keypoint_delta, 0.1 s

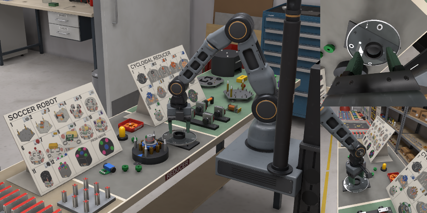R 65 839 1844, 1 100 0, 100 -1 3, 60. Base. Camera 899, -1 37 93, 100 2 0

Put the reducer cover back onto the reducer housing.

R500504500 B500500500
